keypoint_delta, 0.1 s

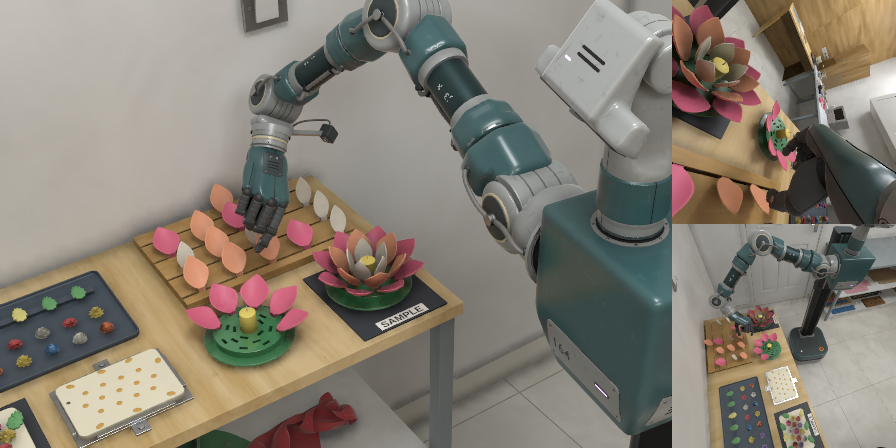R -175 934 1329, -42 89 -16, 26 -4 -96, 34, tips 15 13 124, 15 80 125, 6 44 74, -10 40 66, -21 39 59. Base. Camera 1035, -3 57 82, 100 5 0

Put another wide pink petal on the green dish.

R490498507523504546477504544t500499500i500499500m500500500l500500500 B500500500
